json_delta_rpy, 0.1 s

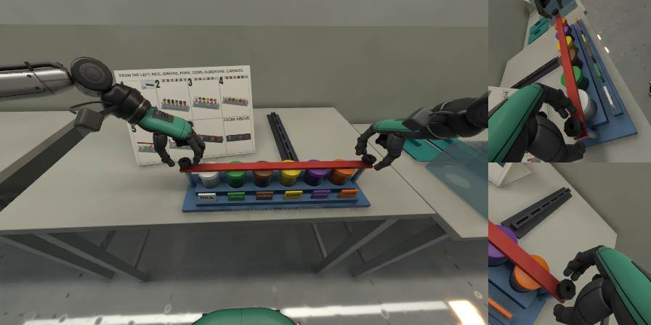R 466 -353 121, -1 -3 -100, 99 13 -1, 45, tips 15 17 124, 23 76 126, 7 77 125, -10 41 65, -22 40 58. L 469 138 122, -2 1 -100, -20 98 1, 44, tips 15 -17 124, 24 -76 126, 6 -77 125, -10 -40 65, -22 -39 57. Base. Head -2 34. Camera 160 -3 410, 72 -3 -70, -4 -100 1

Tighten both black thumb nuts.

{"right": {"position": {"x": 0.3, "y": 0.0, "z": 0.0}, "rotation": {"roll": -0.1, "pitch": 0.0, "yaw": 8.7}, "ring": {"ring_x": 0.0, "ring_y": -1.0, "ring_z": 0.6}}, "left": {"rotation": {"roll": 0.2, "pitch": 0.0, "yaw": 8.9}, "little": {"little_x": 0.7, "little_y": 0.1, "little_z": 1.6}}}
